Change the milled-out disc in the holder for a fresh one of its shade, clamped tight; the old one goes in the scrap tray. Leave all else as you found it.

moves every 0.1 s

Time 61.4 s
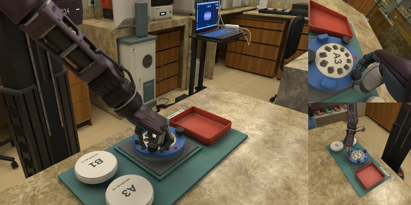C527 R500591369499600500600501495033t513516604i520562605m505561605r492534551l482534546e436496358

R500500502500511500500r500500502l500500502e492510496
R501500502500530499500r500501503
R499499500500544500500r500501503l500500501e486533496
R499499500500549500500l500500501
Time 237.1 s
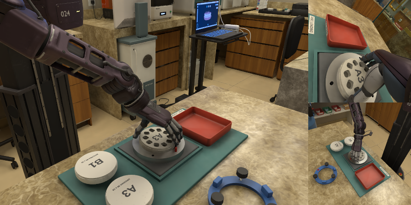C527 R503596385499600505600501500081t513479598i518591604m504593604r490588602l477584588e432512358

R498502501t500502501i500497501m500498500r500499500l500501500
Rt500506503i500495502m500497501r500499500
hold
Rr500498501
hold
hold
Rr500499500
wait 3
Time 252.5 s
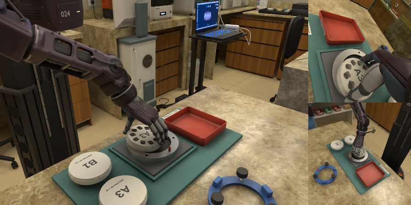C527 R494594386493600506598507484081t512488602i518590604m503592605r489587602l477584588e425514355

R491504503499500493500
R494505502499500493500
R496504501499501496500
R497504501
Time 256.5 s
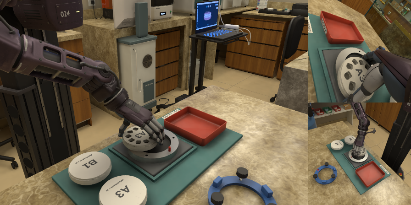C527 R492596386503600505599498484081t513483600i517594602m503593604r490594600l476591584e420518355

Rt500499500i500494503m500496502r500495503
Ri500496502m500499500r500493502l501496503
Rt500508503i500493503m500498500
Rt500519505i500491503m500496500
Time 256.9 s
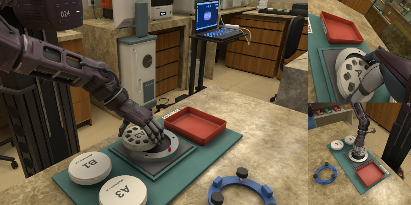C527 R492596386503600505599498484081t513483600i518592603m503591604r490587602l477585588e420518355

Rt501524505i500488503m500494500
Rt500521505m500494501r500497501
Rt499517503i499485504m500492501r500494501
Rt498516503m501491502
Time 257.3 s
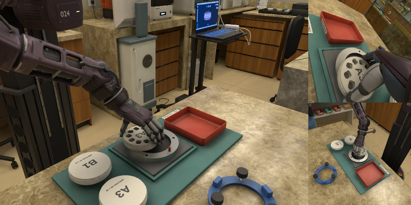C527 R492596386502600505599498484081t514487602i518593603m503592604r489589602l477584588e420517355

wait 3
R500500501t496517503r501494501
R500498501
R500496501
R500494501
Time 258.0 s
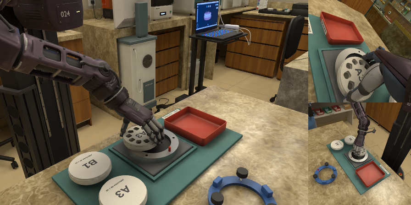C527 R492595386502600505599499484081t513487602i518593603m503592604r489588602l477584588e420517355

R500491501
R499490501t496516502m501491501r502493502
hold
R500495501
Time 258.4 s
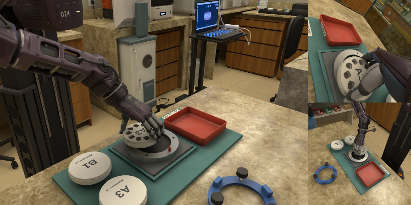C527 R492593386503600505599498484081t513487602i518593602m503593604r490589602l477584588e419516355

hold
Rt495514502m501489502r502493502
hold
R501496502
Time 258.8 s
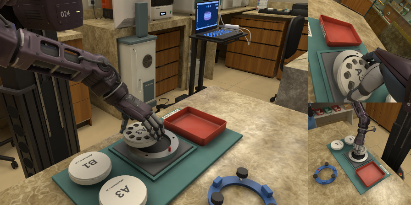C527 R492592386503600505599498484081t512487602i518593602m503593604r490589602l477584588e419516355

R502490503
R508488507500499500500e509494501
R518492513500498500500t497513502i498485504r501494501e521496504
R528496519500497500500e531500508
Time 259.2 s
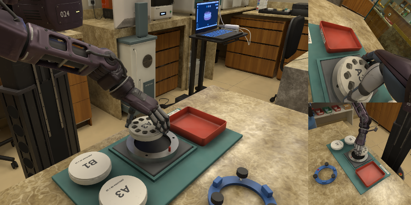C527 R497589390502600505599498486081t512487602i518593602m503593604r490589602l477584588e423514355

R535498522500497500500e536502511
R537498524500497500500e538503514
R537498525499497500500e539502517
R536497524499497499500e535503518
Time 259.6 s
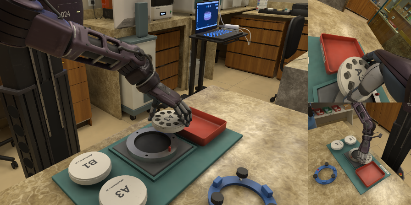C527 R513589399502600504600499490081t512487602i518593602m503593604r490589602l477584588e439515361

R535497523500497499500e533501519
R532498522500497499500e530500519
R530498520500497499500t498512502r501493502
R526502518500497500500
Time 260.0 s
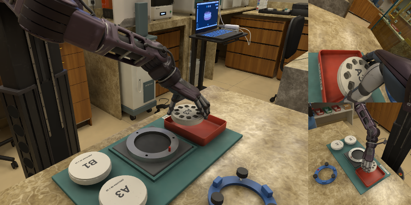C527 R527589407502600505600498495081t513487602i518593602m503592604r490589602l477584588e452515369

R521507515500498500500
R514513511
R507517505
R502517502
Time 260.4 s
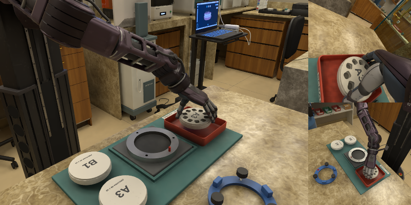C527 R532596411502600505600498496081t513487602i518593603m503592604r490589603l477584588e458520376

R499516501
R499513501
R499510501
R499506502
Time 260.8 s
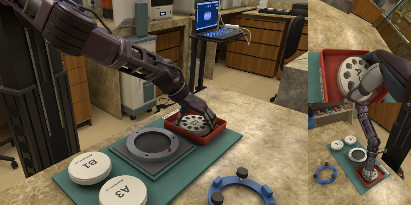C527 R532601411502600505600498496081t513486602i518593603m503592604r490589603l477584588e458524378

hold
R499501501499499500500
hold
R499501501500500499500
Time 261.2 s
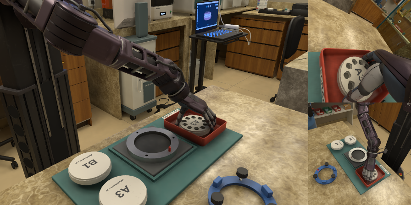C527 R532601411501600505600499497081t513486602i518593603m503592604r490589603l477584588e459524378

hold
hold
Rt498509502i499489504m500492502r501495501
Rt499503501i500496502m500497501r500498500l500501500
Rt500499499i500501499m500501499r500501499
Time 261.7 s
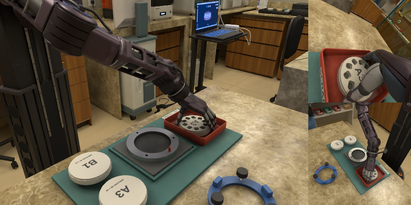C527 R532601411502600505600498496081t513486602i518594602m503592605r490589603l477584588e458524378

Rt500498499i500503498m500503498r500504498l500502499
R499501501t500497498i500506496m500506496r500506497l500504498
Rt498491495i500510492m500509494r500510495l500509494
Rt499494496i500510491m500504497r500506496
